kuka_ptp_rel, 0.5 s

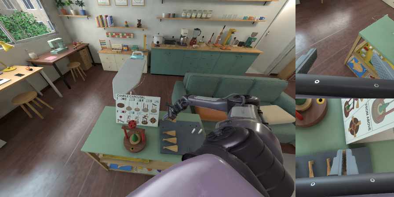R joints 27 74 -59 76 -38 18 -141, 468 -442 169, 33 37 -87, 74 -67 0, 5. L joints -1 113 -111 140 74 1 -112, 240 397 347, 83 -2 -56, 7 -99 13, 110. Torso joints 917. Base. Head -34 43. Camera 137 -32 874, 60 -42 -69, -56 -83 1

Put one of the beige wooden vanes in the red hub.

R: PTP_REL {A1 3.45, A2 11.80, A3 6.49, A4 20.07, A5 -4.14, A6 -7.61, A7 21.43}
R: GRIP(0.0)
